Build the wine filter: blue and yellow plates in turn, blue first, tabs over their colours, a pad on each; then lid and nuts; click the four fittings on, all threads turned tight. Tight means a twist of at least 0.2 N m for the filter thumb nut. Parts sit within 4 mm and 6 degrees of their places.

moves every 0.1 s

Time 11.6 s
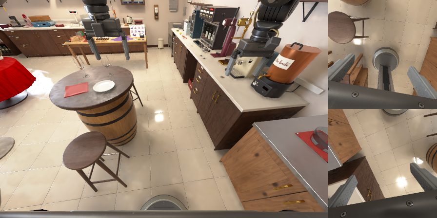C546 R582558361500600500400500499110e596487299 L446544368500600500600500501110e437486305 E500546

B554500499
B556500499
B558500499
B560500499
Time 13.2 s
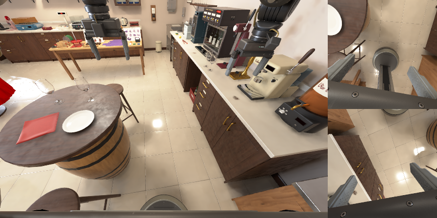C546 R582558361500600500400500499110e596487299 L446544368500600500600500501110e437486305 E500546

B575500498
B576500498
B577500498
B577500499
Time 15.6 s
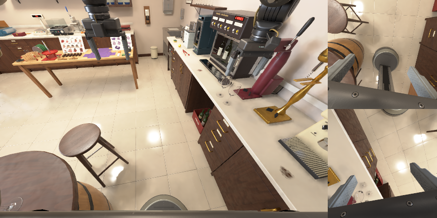C546 R582558361500600500400500499110e596487299 L446544367500600500600500501110e437486304 E500546

B551500502
B548500500
B546500498
B543500499
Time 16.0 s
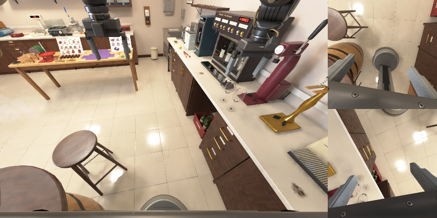C546 R582558361500600500400500499110e596487299 L446544367500600500600500501110e437486304 E500546

B540500499
B538500499
B535500499
B532500499
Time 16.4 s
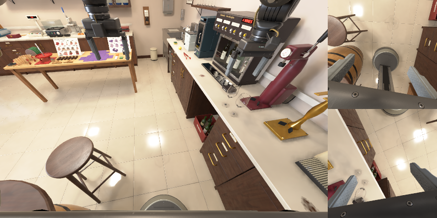C546 R582558361500600500400500499110e596487299 L446544367500600500600500501110e437486304 E500546

B529500500
B527500500
B524500500
B520500499
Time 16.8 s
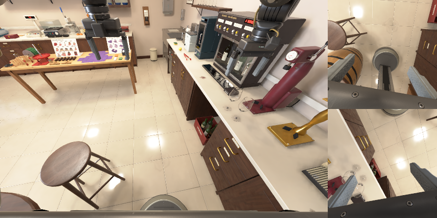C546 R582558361500600500400500499110e596487298 L446544367500600500600500501110e437486304 E500546

B517500499
B514500500
B511500500
B508500500
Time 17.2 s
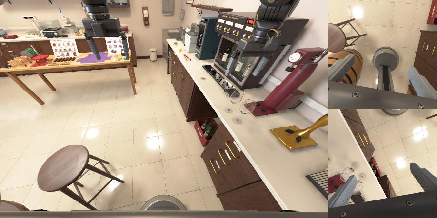C546 R582558361500600500400500499110e596487299 L446544367500600500600500501110e437486304 E500546

B505500500
hold
B504500501
B509500502
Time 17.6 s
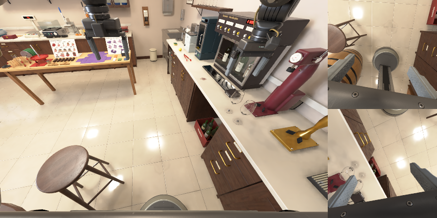C546 R582558361500600500400500499110e596487299 L446544367500600500600500501110e437486304 E500546

B516500503
B522500504
B529500506
B535500507
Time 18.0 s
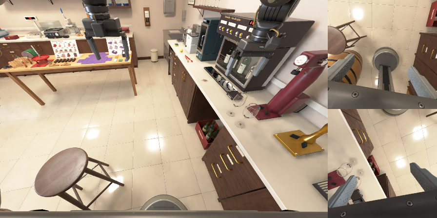C546 R582558361500600500400500499110e596487300 L446544368500600500600500501110e437486305 E500546

B541500508
B545500509
B550500511
B555500512
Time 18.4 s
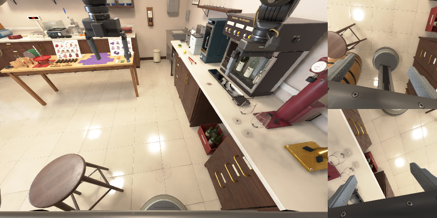C546 R582558361500600500400500499110e596487299 L446544368500600500600500501110e437486305 E500546

B559501512
B563501513
B566501513
B569501512
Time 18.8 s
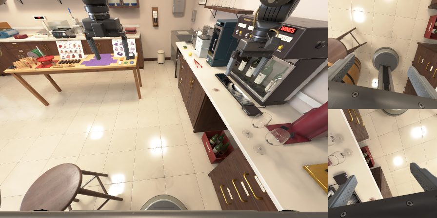C546 R582558361500600500400500499110e596487299 L446544368500600500600500501110e437486305 E500546

B570501513
B572501513
B573501514
B572501514
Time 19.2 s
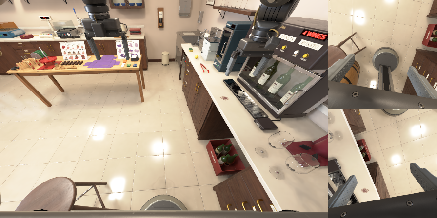C546 R582558361500600500400500499110e596487299 L446544367500600500600500501110e437486304 E500546

B572501514
B572501513
B569501513
B566501513
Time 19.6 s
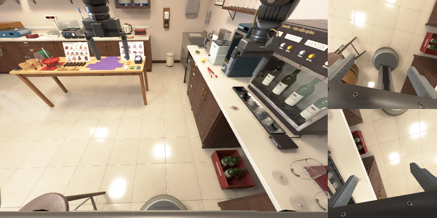C546 R582558361500600500400500499110e596487298 L446544367500600500600500501110e437486304 E500546

B564501512
B561500511
B557500510
B552500511
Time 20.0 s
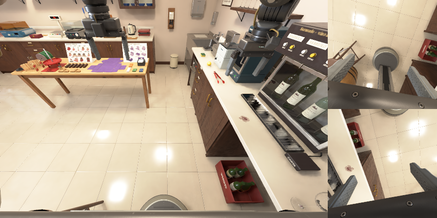C546 R582558361500600500400500499110e596487298 L446544367500600500600500500110e437486304 E500546

B548500511
B543500509
B536500508
B531500507
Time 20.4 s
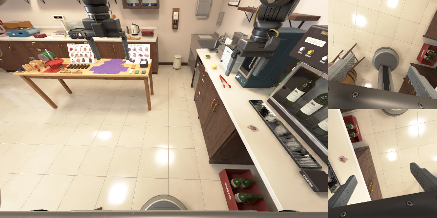C546 R582558361500600500400500499110e596487298 L446544367500600500600500501110e437486303 E500546

B525500506
B519500504
B513500503
hold
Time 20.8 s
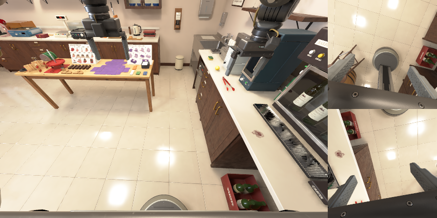C546 R582558361500600500400500499110e596487298 L446544367500600500600500501110e437486304 E500546

hold
hold
hold
hold
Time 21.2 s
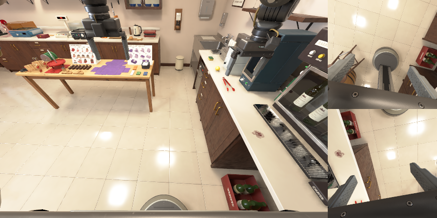C546 R582558361500600500400500499110e596487299 L446544368500600500600500500110e437486305 E500546

hold
hold
hold
hold
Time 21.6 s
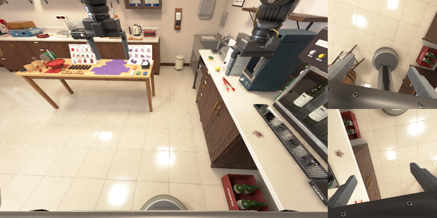C546 R582558361500600500400500499110e596487298 L446544367500600500600500501110e437486304 E500546

hold
hold
B502500502
B506500505
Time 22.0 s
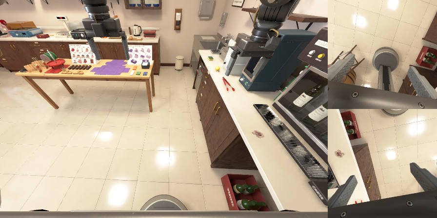C546 R582558361500600500400500499110e596487299 L446544368500600500600500501110e437486305 E500546

B510500509
B513500513
B516500516
B520500519
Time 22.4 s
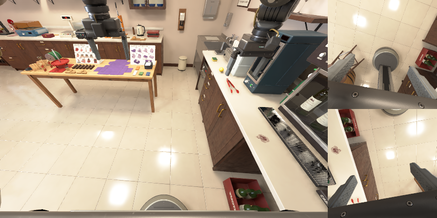C546 R582558361500600500400500499110e596487299 L446544367500600500600500501110e437486304 E500546

B524501522
R499500501 L499500500 B527501526
B530501528
B534501530
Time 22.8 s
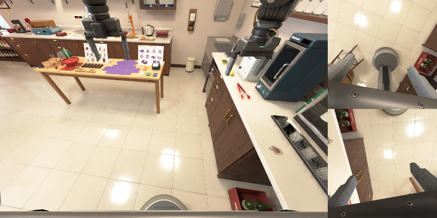C546 R581558361500600500400500499110e596487299 L446544367500600500600500501110e437486305 E500546

B537501533
B540501536
L499501501 B543502539
B546502543
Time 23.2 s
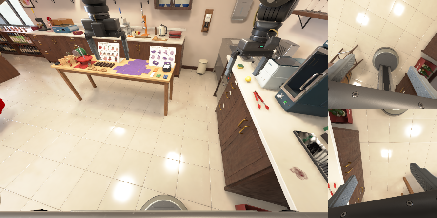C546 R581558361500600500400500499110e595487299 L446544367500600500600500500110e436486305 E500546

R498500501 B549502545
B551502545
L499500500 B554503549
B557503552
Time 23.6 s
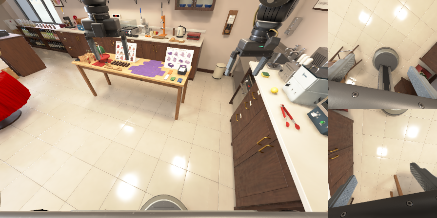C546 R581558361500600500400500499110e595487299 L446544367500600500600500501110e436486305 E500546

B559503553
B561503554
B562503557
B565504559
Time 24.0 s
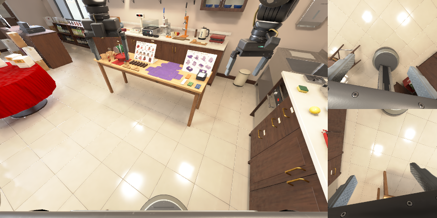C546 R581558361500600500400500499110e595487299 L446544367500600500600500501110e436486304 E500546

L498500500 B567504560
B568504561
B570504563
R498500501 B570505564
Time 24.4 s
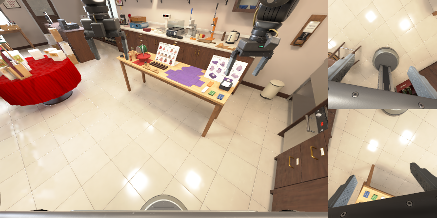C546 R581558361500600500400500499110e595487299 L445544367500600500600500501110e436486304 E500546

L498500499 B572505565
B574505566
B575505566
B575505567
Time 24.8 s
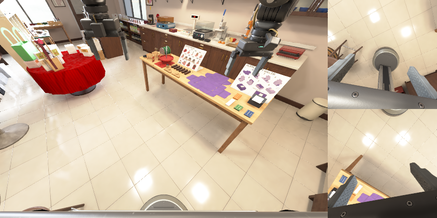C546 R581558361500600500400500499110e595487299 L445544367500600500600500501110e436486304 E500546

B575505567
B574505567
B576505569
B575505567
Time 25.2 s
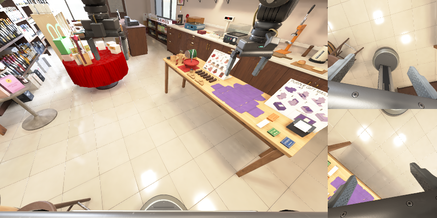C546 R581558361500600500400500499110e595487299 L445544367500600500600500501110e436486304 E500546

B575505567
B575506569
B575506568
B574505565
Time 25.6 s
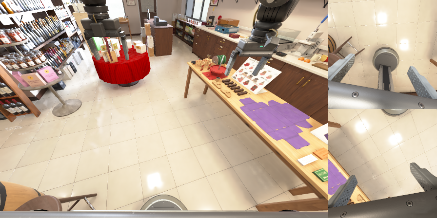C546 R581558361500600500400500499110e595487299 L445544367500600500600500501110e436486304 E500546

B573505562
B571505563
B571505563
B569504559
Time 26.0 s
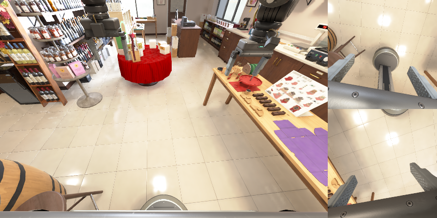C546 R581558361500600500400500499110e595487299 L445544367500600500600500501110e436486304 E500546

B568504558
B566504558
B565504556
B562503553
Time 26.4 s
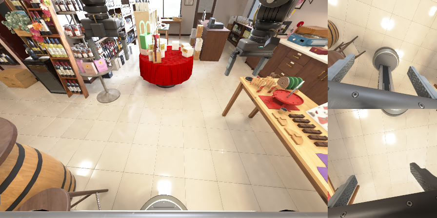C546 R581558361500600500400500499110e595487299 L445544367500600500600500501110e436486304 E500546

B559503550
B557503549
B555503547
L500499498 B554502545
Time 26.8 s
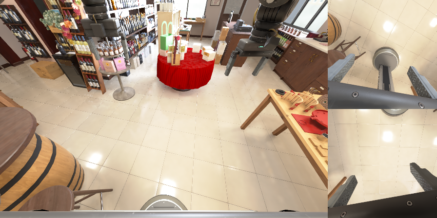C546 R581558361500600500400500499110e595487299 L445544367500600500600500501110e436486304 E500546

B550502541
B548502540
B544502538
B541501534
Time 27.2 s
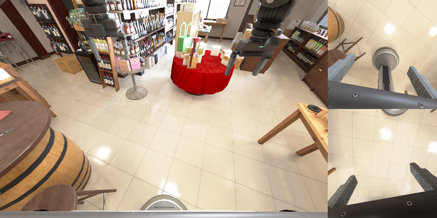C546 R581558361500600500400500499110e595487298 L446544367500600500600500501110e436486303 E500546

R500498497 B538501531
B535501529
L501499498 B533501528
B530500524
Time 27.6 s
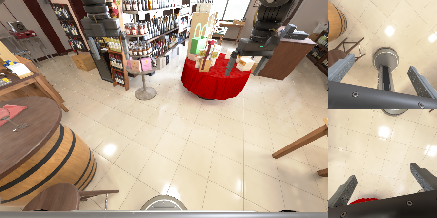C546 R581558361500600500400500499110e596487299 L446544367500600500600500501110e437486304 E500546

R500500500 B526500520
B522500519
R501499497 B519500518
R501499496 L501498497 B515500514
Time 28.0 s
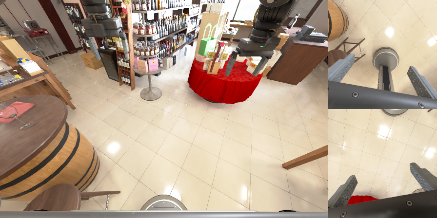C546 R582558361500600500400500499110e596487298 L446544367500600500600500501110e437486304 E500546

B512500512
B508500509
B505500507
hold
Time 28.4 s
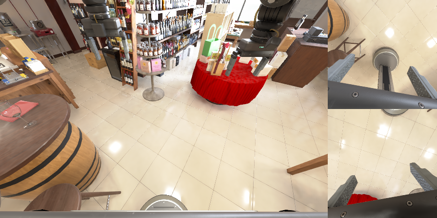C546 R582558361500600500400500499110e596487298 L446544367500600500600500501110e437486304 E500546

B502500503
B505500504
B509500505
B512500505
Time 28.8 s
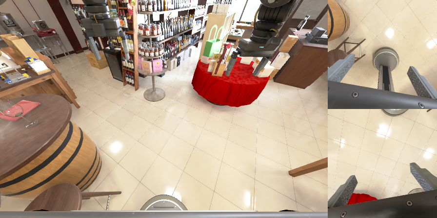C546 R582558361500600500400500499110e596488300 L446543368500600500600500501110e437486305 E500546

R499501504 B515500506
B518500507
B521500508
B523500509
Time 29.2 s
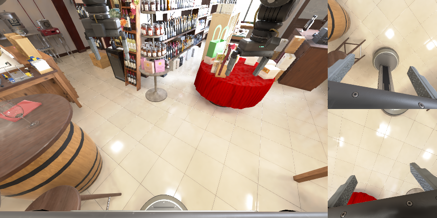C546 R582558361500600500400500499110e596487299 L446544367500600500600500501110e437486304 E500546

B526500512
B529500513
B533500515
B536500516
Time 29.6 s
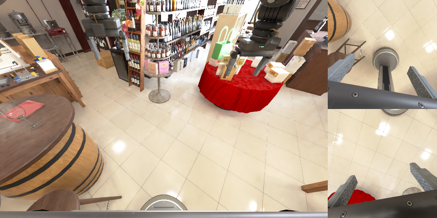C546 R582558361500600500400500499110e596487300 L446544367500600500600500501110e437486305 E500546

B539500518
B541501519
B544501521
R498500500 B546501521
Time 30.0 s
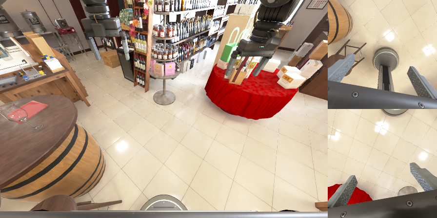C546 R582558361500600500400500499110e596487299 L446544367500600500600500501110e437486304 E500546

B549501521
L499501501 B551501523
B554501524
B556501525
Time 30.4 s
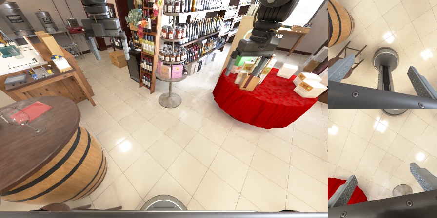C546 R581558361500600500400500499110e595487303 L446544367500600500600500501110e436486307 E500546

B558501527
B559502528
B561502529
B563502529
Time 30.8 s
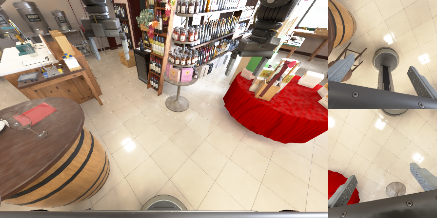C546 R581558361500600500400500499110e596487299 L446544367500600500600500501110e436486304 E500546

B566502529
B567502530
B569502531
B570502531
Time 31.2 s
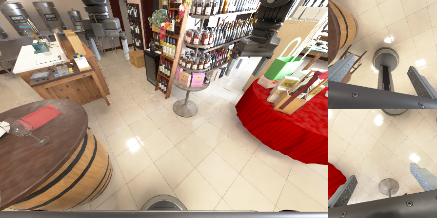C546 R581558361500600500400500499110e596487299 L446544367500600500600500501110e436486305 E500546

B571502532
B573502533
B572502533
B574503534
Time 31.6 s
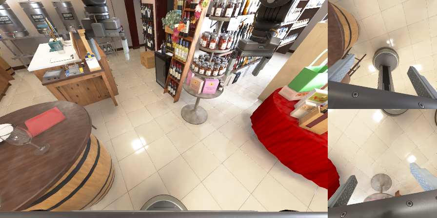C546 R581558361500600500400500499110e596487299 L446544367500600500600500501110e437486304 E500546

L499500500 B574503534
B575503534
B576502533
B575502533
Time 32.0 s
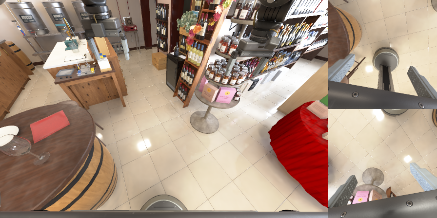C546 R581558361500600500400500499110e596487299 L446544367500600500600500501110e437486304 E500546

B577503535
B576503536
B576503534
B576503533
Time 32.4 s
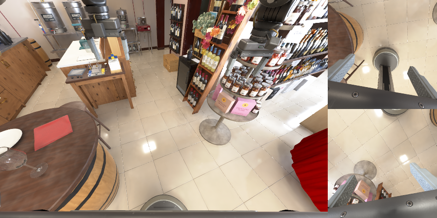C546 R581558361500600500400500499110e596487299 L446544367500600500600500501110e436486304 E500546

B575503534
B575502533
B576502532
B574502533
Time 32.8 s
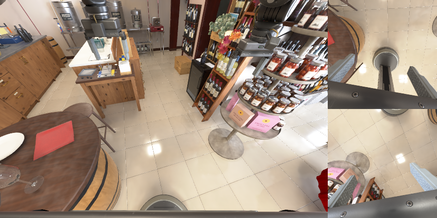C546 R581558361500600500400500499110e596487299 L446544367500600500600500501110e437486304 E500546

B574503534
B572503533
B570502531
B570502530
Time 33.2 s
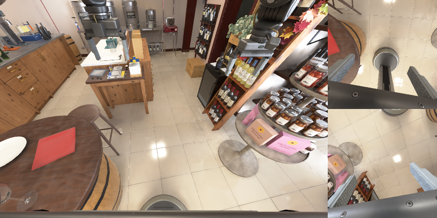C546 R581558361500600500400500499110e596487298 L446544367500600500600500501110e437486304 E500546

B569502530
B566502529
B565502528
B564502528
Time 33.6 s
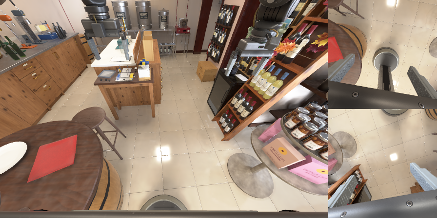C546 R581558361500600500400500499110e595487299 L446544367500600500600500501110e436486304 E500546

B561502527
B560502526
B557501524
B555501523
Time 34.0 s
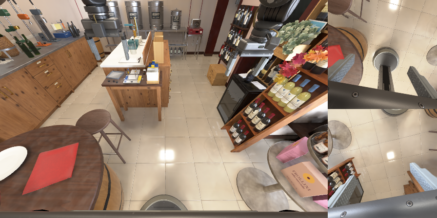C546 R581558361500600500400500499110e596487298 L446544367500600500600500501110e437486304 E500546

B554501523
B551501523
B549501521
B546501520
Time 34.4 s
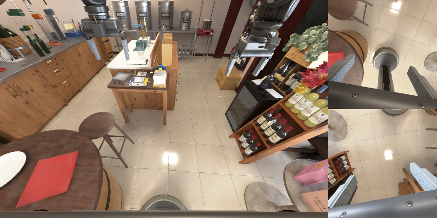C546 R581558361500600500400500499110e596487299 L446544367500600500600500501110e437486304 E500546

B543501519
R501499498 L501499498 B541501517
B538501516
B535500515
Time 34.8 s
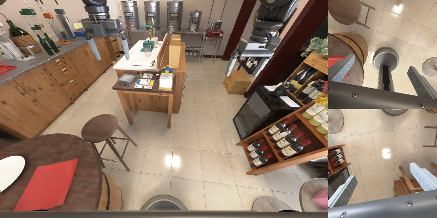C546 R582558361500600500400500499110e596487299 L446544367500600500600500500110e437486304 E500546

B533500514
B530500512
B527500513
B523500511
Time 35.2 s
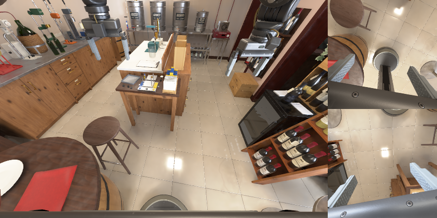C546 R582558361500600500400500499110e596487298 L446544367500600500600500501110e437486304 E500546

B520500510
B518500508
B515500508
B511500507
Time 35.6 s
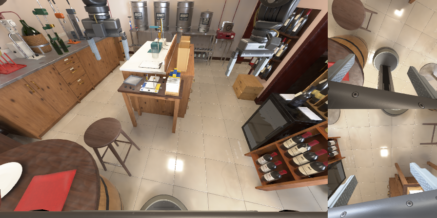C546 R582558361500600500400500499110e596487299 L446544367500600500600500501110e437486304 E500546

B508500505
B505500503
hold
R500499498
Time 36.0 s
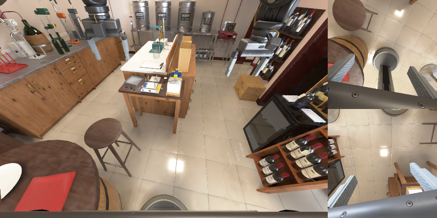C546 R582558361500600500400500499110e596487298 L446544367500600500600500501110e437486304 E500546

hold
hold
hold
hold
